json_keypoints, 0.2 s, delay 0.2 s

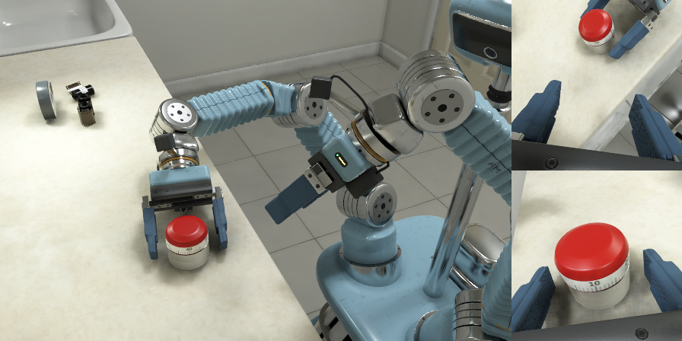R 583 33 870, 20 91 -36, 98 -21 0, 94. L 461 125 985, 59 -29 -75, -75 -53 -39, 73. Camera 703 554 1416, -32 -72 -61, -92 40 0
{"right": {"points": [559.5, -76.6, 913.4, 527.5, 44.9, 870.3, 638.8, 20.7, 870.0]}, "left": {"points": [389.4, 159.2, 1074.8, 425.7, 100.1, 966.4, 495.6, 149.6, 1002.7]}}

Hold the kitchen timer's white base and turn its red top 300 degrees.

{"right": {"points": [559.6, -76.2, 912.9, 548.2, 40.7, 869.5, 618.4, 25.5, 869.5]}, "left": {"points": [389.5, 159.1, 1074.9, 425.7, 100.0, 966.5, 495.6, 149.5, 1002.7]}}
